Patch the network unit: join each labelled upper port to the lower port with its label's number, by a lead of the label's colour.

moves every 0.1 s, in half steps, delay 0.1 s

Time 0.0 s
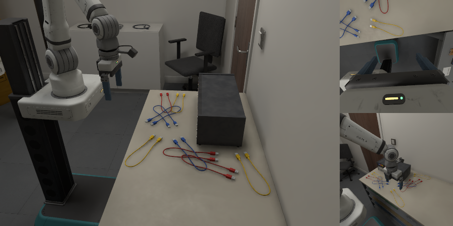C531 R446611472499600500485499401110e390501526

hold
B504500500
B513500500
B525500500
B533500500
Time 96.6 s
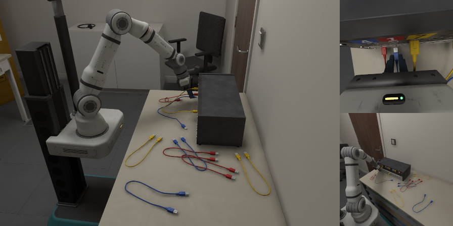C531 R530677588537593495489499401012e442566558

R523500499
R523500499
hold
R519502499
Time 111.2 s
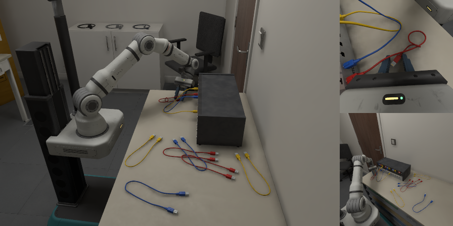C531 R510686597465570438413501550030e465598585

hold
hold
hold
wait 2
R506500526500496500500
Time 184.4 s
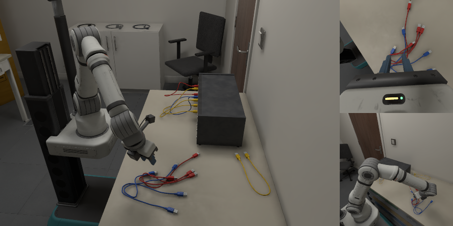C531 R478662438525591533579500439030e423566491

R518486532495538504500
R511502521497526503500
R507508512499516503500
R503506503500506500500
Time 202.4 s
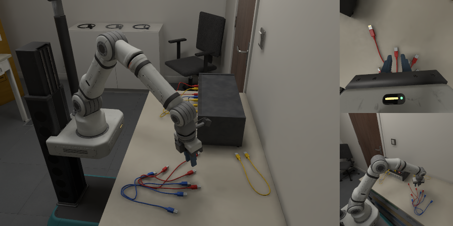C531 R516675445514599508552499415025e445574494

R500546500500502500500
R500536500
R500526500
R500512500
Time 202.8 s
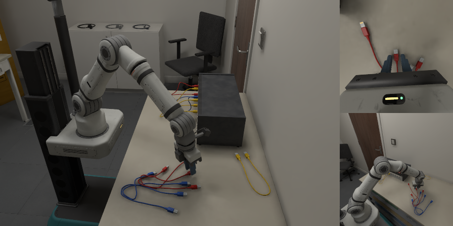C531 R516686445514599508551500414025e448577492

hold
R500500500
R500500500500500500475
hold
hold
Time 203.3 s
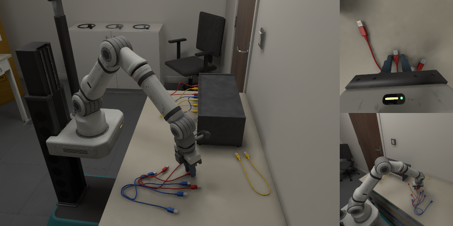C531 R516687445514599508551500414025e449578491

hold
hold
hold
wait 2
R498468505500498500500
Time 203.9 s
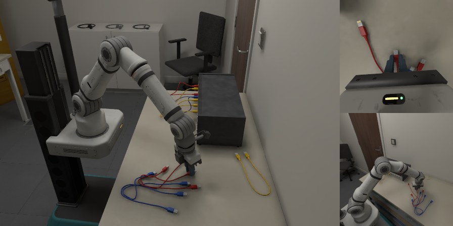C531 R516687445514599508551500414012e449578491

R495438515500496500500
R491418534500492500500
R486422554500486500500
R477434573500480500500
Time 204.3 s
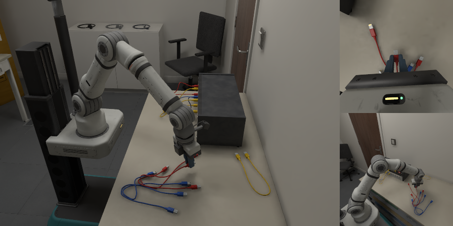C531 R515677449514599508553500415012e445573496

R464452585501476502500
R450474588503468501500
R443494587502462499500
R441518581500458500500
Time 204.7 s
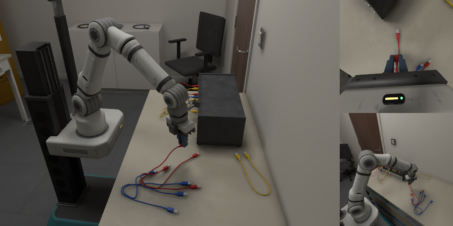C531 R508666466512599511568500427012e435563508

R446540573501458502500
R470568552501468502500
R494586531500482500500
R508580514
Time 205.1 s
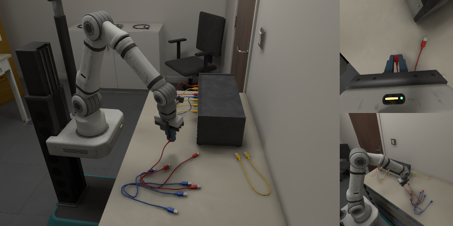C531 R498674481509599514586500449012e431560514

R510556504500502500500
R506528500
R504510498
hold
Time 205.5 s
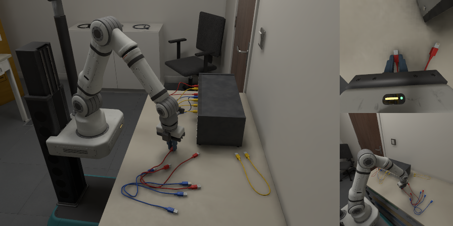C531 R499687483508599514587500450012e438564510

hold
hold
hold
R500498500500500500511
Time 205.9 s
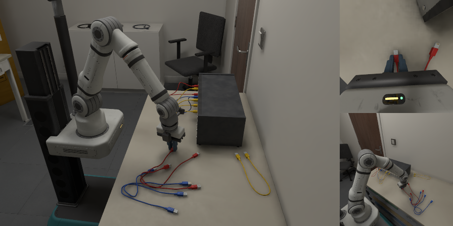C531 R500687483508599514587500450012e438564510

hold
hold
hold
R499486498
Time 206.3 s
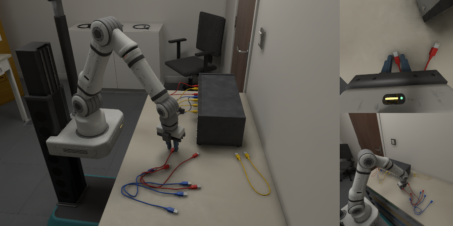C531 R500687483508599514587500450023e438564510

R498462494
R492444477500504500500
R484442448496510502500
R474450418495514504500
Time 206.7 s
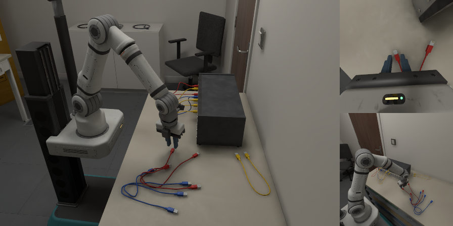C531 R499680480508599514586500449023e434562511

R467458397493516505500
R466468393492518506500
R469476400492516508500
R475488421494512507500
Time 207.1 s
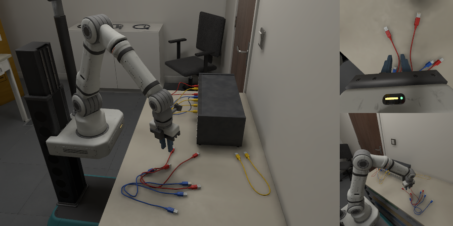C531 R492671460507599509579500439023e430562507

R484506448495508504500
R491514473496504502500
hold
R499502498
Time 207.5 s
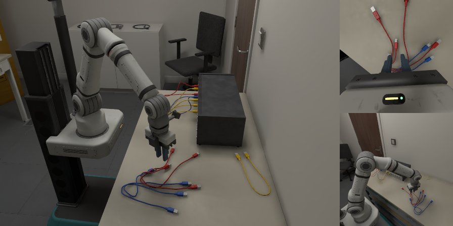C531 R489671448504600505575500434023e430564502

hold
hold
hold
R509516511507508495496
R518532523512516488500
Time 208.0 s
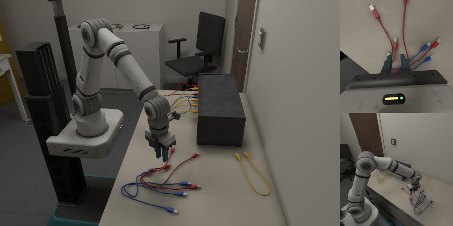C531 R488671448504600505575500434023e431564502

R520544522512518488500
R517544519511514489500
R512542512508508492500
R504536505
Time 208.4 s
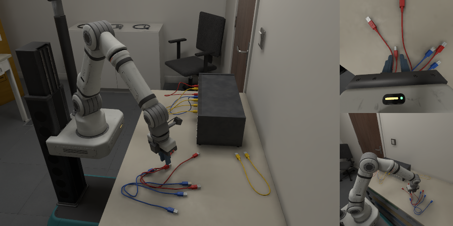C531 R492679452513598512568501426019e433566499

R501528502501502497500
R501522502
R500512500
hold
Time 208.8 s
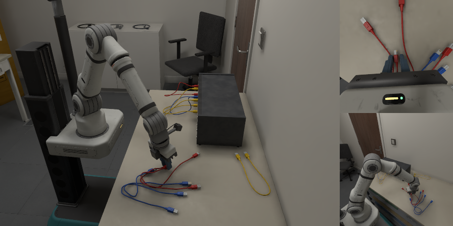C531 R493686453515598514566500425019e435568496

hold
R500498500500500500481
hold
hold
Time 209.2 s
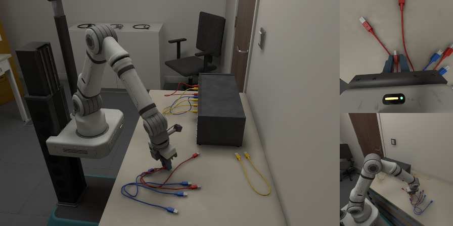C531 R493686453515598514566500425014e435568496

hold
hold
hold
hold
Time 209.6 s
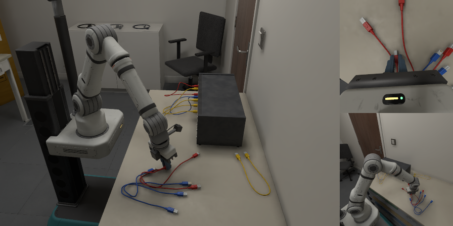C531 R493686453515598514566500425010e435568496

hold
hold
hold
R497472503501496502500
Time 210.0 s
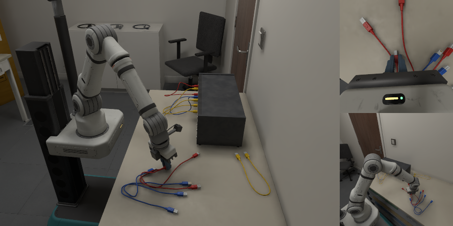C531 R493686453515598514566500425010e435568496

R492446508504490505500
R484440518508478509500
R476454525515466515500
R469470530518460523500
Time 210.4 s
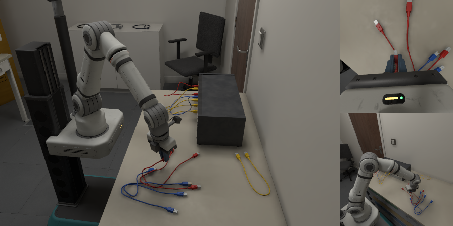C531 R491676456508598519574507433010e433566499

R464482533517458525500
R459492532518460527500
R456496529517460530500
R453502528514462533500
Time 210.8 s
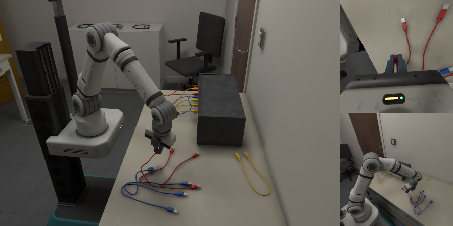C531 R483673462482593531587529460010e436567499

R453504528512462534500
R451510527510464535500
R450516525509466537500
R453524527506468541500
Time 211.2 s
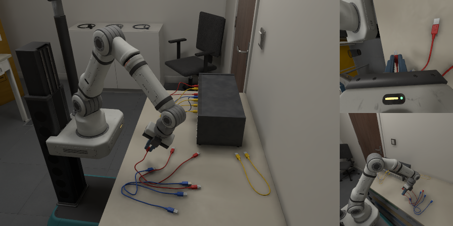C531 R472674468451582530583554488010e442570499

R457534527504472540500
R468538522501480534500
R479536517500486526500
R489522511499494513500
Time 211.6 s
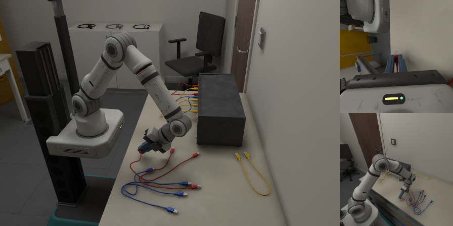C531 R464681473427565520567574503010e452576498

R495508504
R498500501500500500500
hold
hold
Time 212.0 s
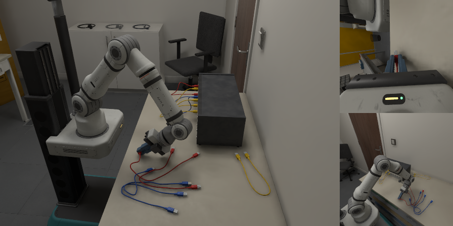C531 R463683474424562519564577504010e455579498

R500500500500500500510
R500500500500500500508
hold
hold
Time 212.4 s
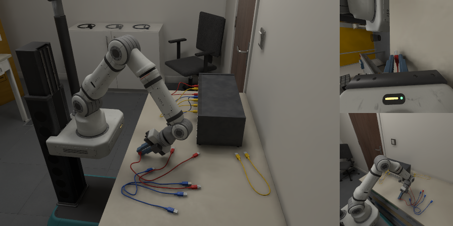C531 R464683474424562519564577504018e455579498

R504496498
R519480494499502498500
R537462489500504496512
R548460484502518488500
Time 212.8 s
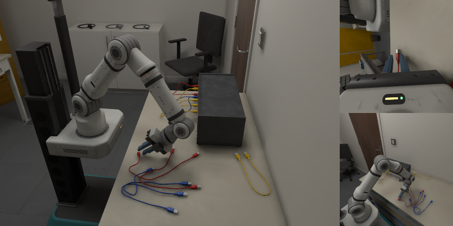C531 R466680473424563519564576503018e455579498

R553468477500534480500
R556480468498548470500
R556488463498558464500
R558490458495562463500
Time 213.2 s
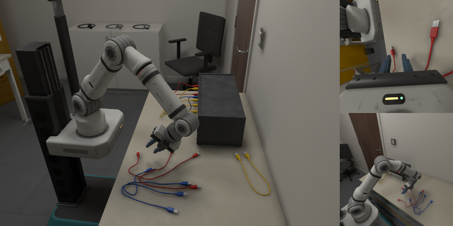C531 R478675468444574537575564484030e452578495

R562490452492564466500
R565492449489566470500
R565494442486566471500
R564496440483566475500
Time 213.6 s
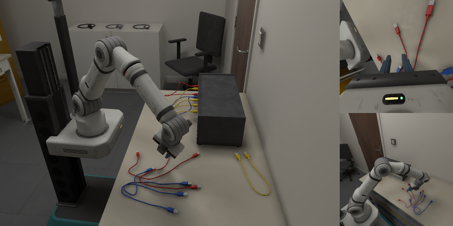C531 R491673457485586549571544445030e445577488

R562496437481566475500
R562498435479566476500
R559498434476566480500
R554500434476564484500
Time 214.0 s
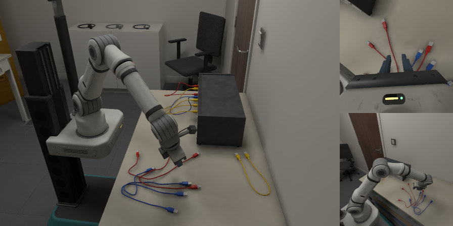C531 R505672444522592534541523412030e439575487

R551504435477562486500
R543506443477556488500
R534510453481548491500
R525520466487536495500
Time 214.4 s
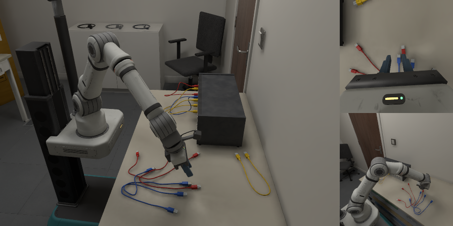C531 R515673431539592505501505400030e438573489

R516526476490524498500
R508518488493512499500
R501506497497504499500
hold
